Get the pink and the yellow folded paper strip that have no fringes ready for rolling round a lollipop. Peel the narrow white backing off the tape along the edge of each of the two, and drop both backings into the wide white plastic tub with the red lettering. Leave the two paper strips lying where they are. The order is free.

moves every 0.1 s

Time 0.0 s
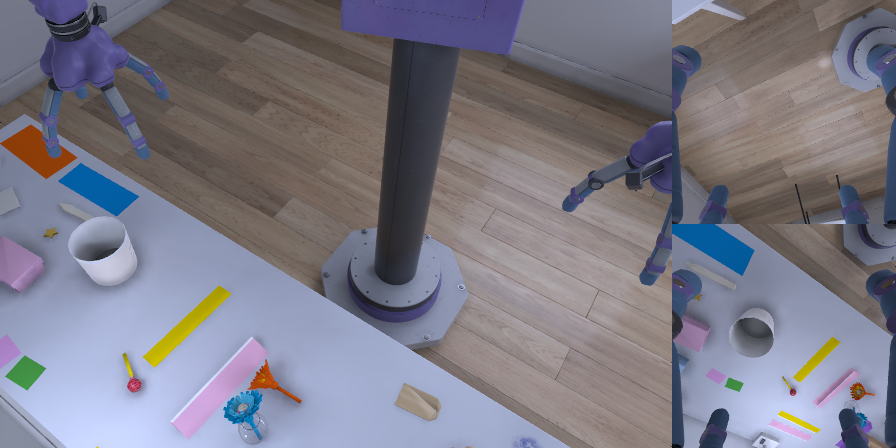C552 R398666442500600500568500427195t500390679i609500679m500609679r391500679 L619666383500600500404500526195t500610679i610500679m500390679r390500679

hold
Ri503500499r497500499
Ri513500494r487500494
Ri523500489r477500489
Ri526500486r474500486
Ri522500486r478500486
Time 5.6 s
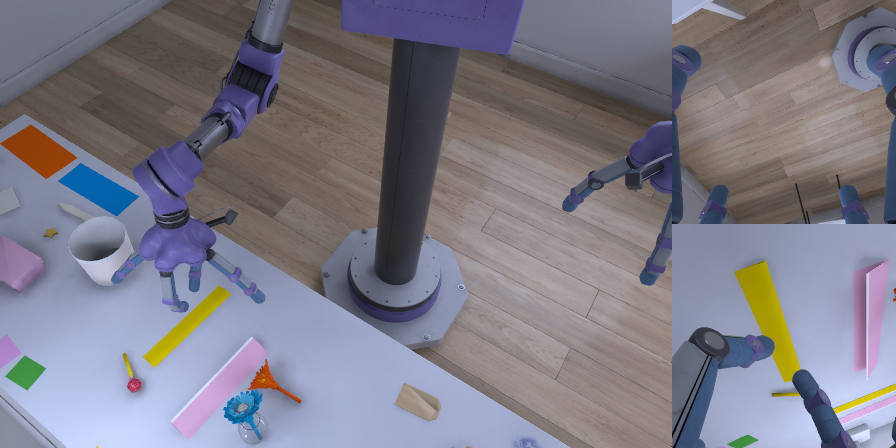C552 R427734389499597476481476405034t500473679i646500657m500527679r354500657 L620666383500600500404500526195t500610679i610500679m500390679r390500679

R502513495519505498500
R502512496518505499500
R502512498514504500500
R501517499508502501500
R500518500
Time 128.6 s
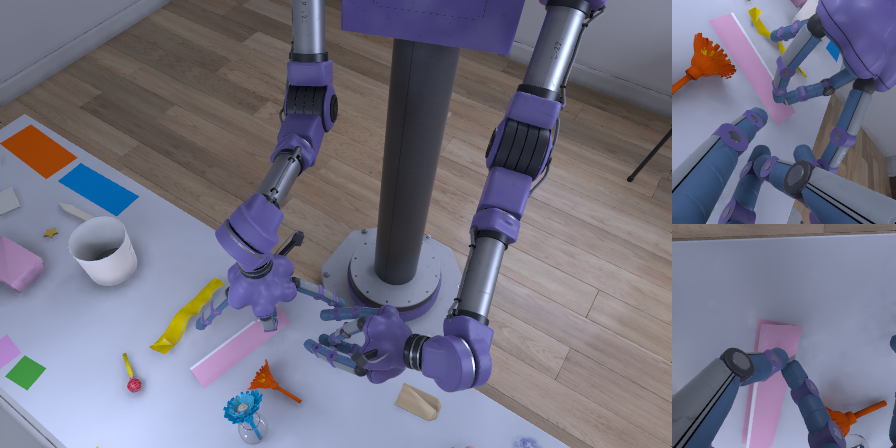C552 R467745383505600499513498401000t500492679i637500664m501509680r363500665 L494734370417538541466407517000t500473661i532495690m499464690r468497690

R500501500i492500505r507500505
Ri492500505r502500502
Ri492500505
Ri492500505r499500499
Ri491500505r501500501
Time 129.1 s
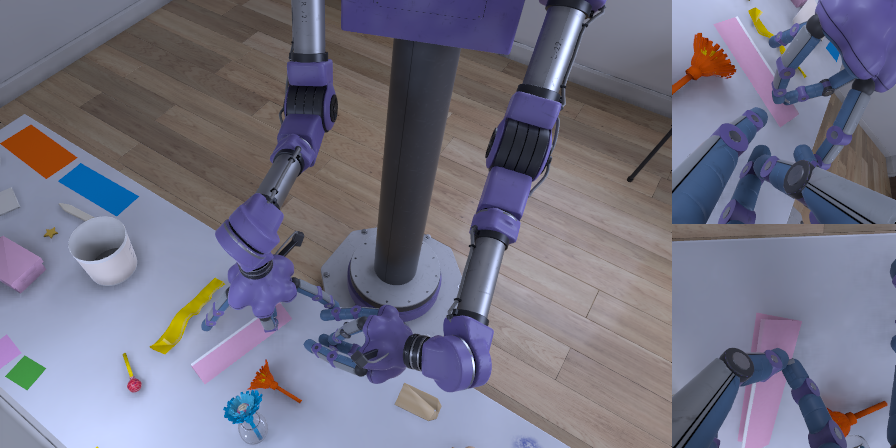C552 R467745383505600499513498401000t500493679i626500672m502510680r371500671 L494734370417538541466407517000t500473661i532495690m499464690r468497690

R500499500i492500504r503500502
Ri494500503
Ri495500502r501500500
hold
Rr501500500
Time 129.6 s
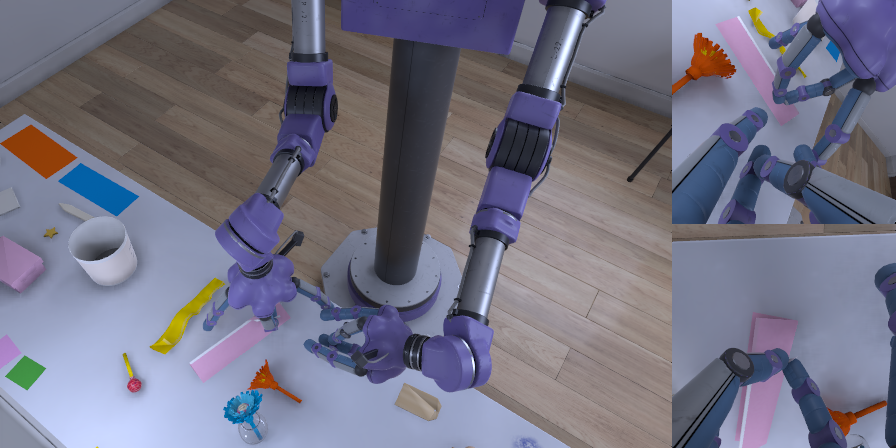C552 R467745383505600499513498401000t500493679i616500677m502510680r374500672 L494734370417538541466407517000t500473661i532495690m499464690r468497690

Rr504500502
Rr506500503
Rr506500503
Rr505500502
Rr504500502
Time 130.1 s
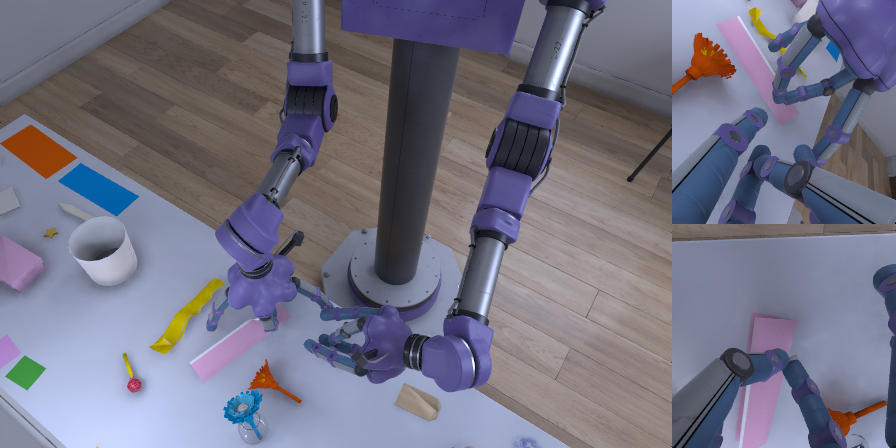C552 R467745383505600499513498401000t500493679i615500677m502510680r381500676 L494734370417538541466407517000t500473661i532495690m499464690r468497690

R498498499500497500500r504500502
R495495498500492500500
R493492497501489500500
R492491496501487500500
R492492495500485499500
